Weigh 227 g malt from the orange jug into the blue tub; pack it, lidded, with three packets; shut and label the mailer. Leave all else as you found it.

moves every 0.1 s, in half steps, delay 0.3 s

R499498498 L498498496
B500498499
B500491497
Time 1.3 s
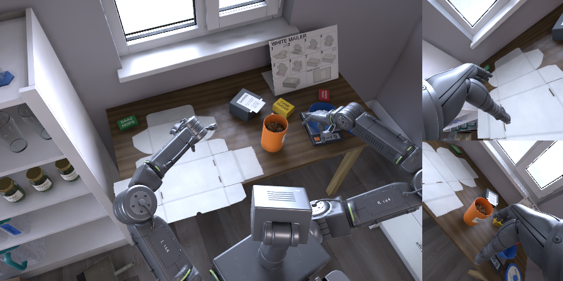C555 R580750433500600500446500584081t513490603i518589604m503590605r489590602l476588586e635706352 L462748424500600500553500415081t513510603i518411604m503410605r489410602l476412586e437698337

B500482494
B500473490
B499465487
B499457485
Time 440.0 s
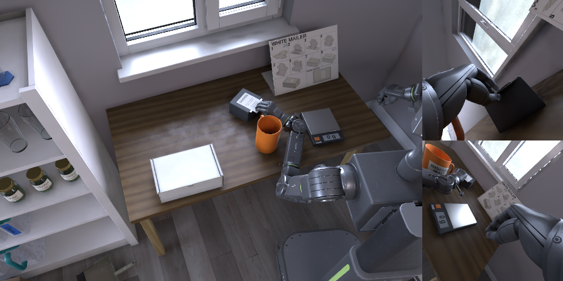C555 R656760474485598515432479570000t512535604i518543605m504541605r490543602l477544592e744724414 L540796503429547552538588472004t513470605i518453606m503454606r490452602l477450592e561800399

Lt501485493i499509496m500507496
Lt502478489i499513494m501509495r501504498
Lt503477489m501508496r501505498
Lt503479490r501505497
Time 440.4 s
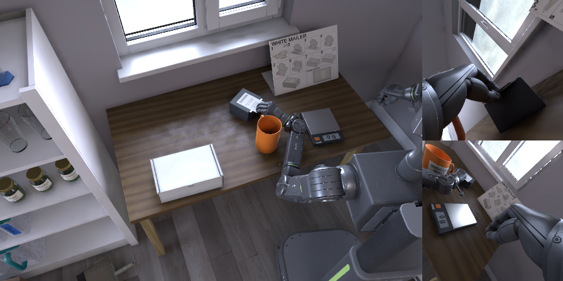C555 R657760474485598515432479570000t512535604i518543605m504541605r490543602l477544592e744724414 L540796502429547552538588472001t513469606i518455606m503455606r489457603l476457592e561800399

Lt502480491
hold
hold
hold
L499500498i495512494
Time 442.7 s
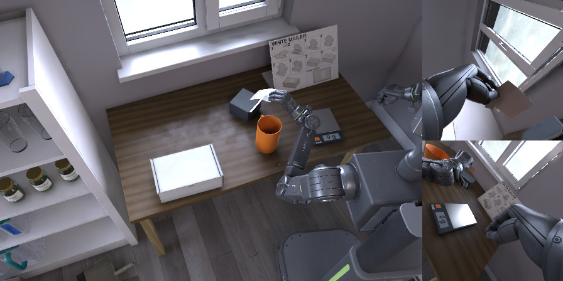C555 R656760474485598514431479569000t512535604i518543605m504541605r490543602l477544592e744723415 L550767495424527559522596483000t513465604i520458605m503457605r490463600l477460592e561800397

R423516525499466498500 L551456463502566499500e421488457
R453508513500478500500 L554454464503566497500t503481492i497513494m501507496e420478465
L554454464503566497500e417470473
L549460468501560497500
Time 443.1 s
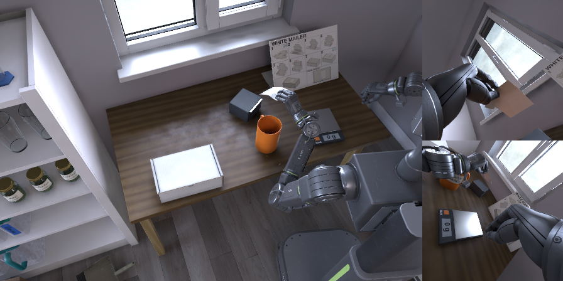C555 R641764480485599508415483551000t512535604i518543605m504541605r490543602l477544592e733723429 L559760491448528580516596477000t513465604i520458605m503457605r490463600l477460592e552802389

L538466473502550499500t504482492i501512495
L524478485502532499500
hold
L505496496
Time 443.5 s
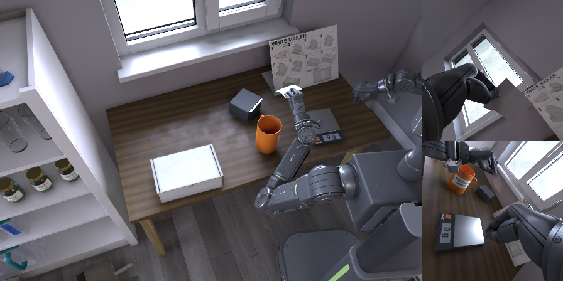C555 R635765482484599506411483542000t512535604i518543605m504541605r490543602l477544592e728724434 L569753485482528594509596473000t513465604i514457605m504458605r490463600l477460592e538797383

L501498497500502500500
Lt502483492m500505497
hold
hold
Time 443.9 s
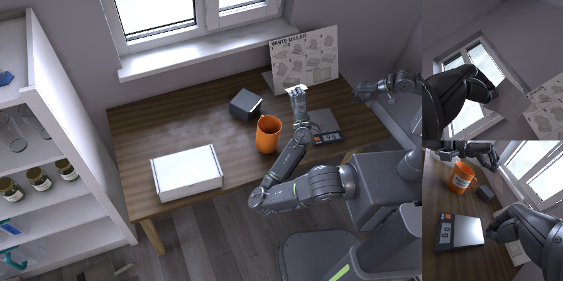C555 R635765482484599506411483542000t512535604i518543605m504541605r490543602l477544592e728724434 L573750484495528596505596473000t513464604i514456605m504458605r490463600l477460592e533795382

Li503514494 B499502501
B497509504
B493519509
B489529514
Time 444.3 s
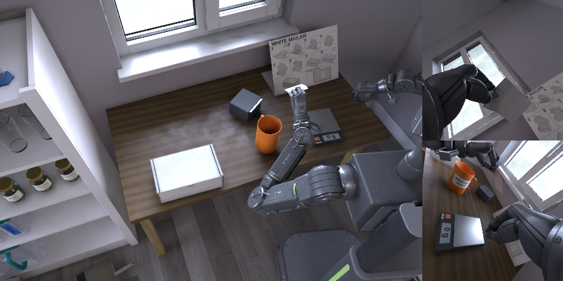C555 R635765482484599507411483542000t512535604i518543605m504541605r490543602l477544592e728724434 L573750484496528596505596473000t513464604i514456605m504458605r490463600l477460592e533794382

Lt501484493 B485538518
B482546521
B479553524
R499498498 B477558527
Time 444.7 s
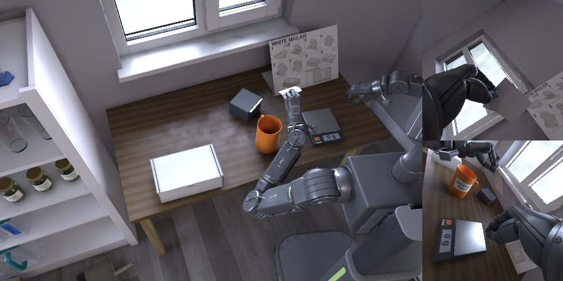C555 R626765479484598506410483540000t512535604i518543605m504541605r490543602l477544592e719724433 L563750479493528596505596473000t513464604i514456605m504458605r490463600l477460592e525794376

B476561529
B475563530
Lt500484493i502515493m500505498 B475563530
B475562529
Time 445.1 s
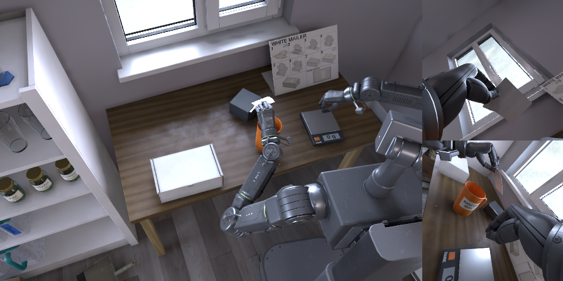C555 R595765468484599505407483534000t512535604i518543605m504541605r490543602l477544592e692724428 L533750464487528595507596473000t513464604i514456605m504458605r490463600l477460592e503794359

B476559528
Li499512494 B478554526
B481548523
Lt499483492i497510495m500507496 B484541519
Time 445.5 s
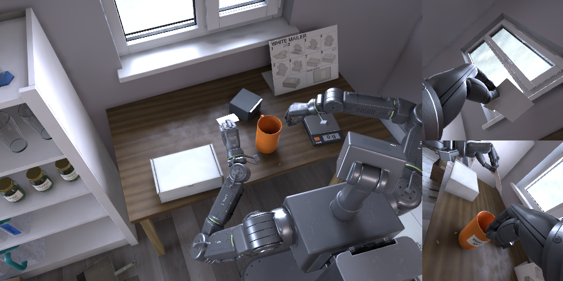C555 R559765451483599504405483525000t512535604i518543605m504541605r490543602l477544592e659724421 L497750441478528594510596474000t514465604i518457605m504457606r490463600l477460592e477794335

Rt501503499 Li495508497m500509495 B488533515
B491524511
Lt502483492i498511495 B495514507
hold
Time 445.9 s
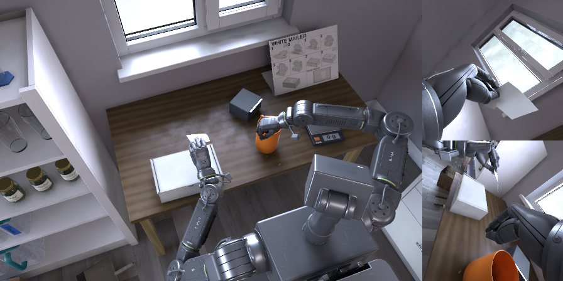C555 R532765436483599502403483518000t512535604i518543605m504541605r490543602l477544592e634724413 L471750422472528592512596475000t513465604i521459605m504456606r490463600l477460592e458794314

hold
hold
hold
hold
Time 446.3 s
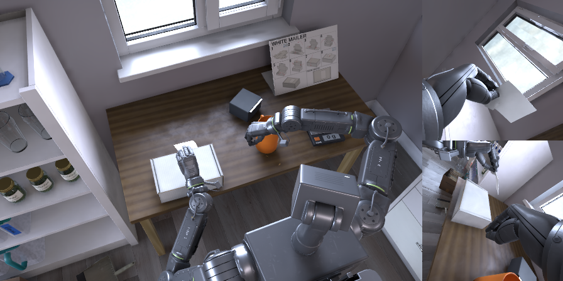C555 R523765430483599502403483516000t512535604i518543605m504541605r490543602l477544592e626724410 L463750415470528591512596475000t513465604i520458605m505456606r490463600l477460592e453795307

hold
hold
Lt502483492
hold
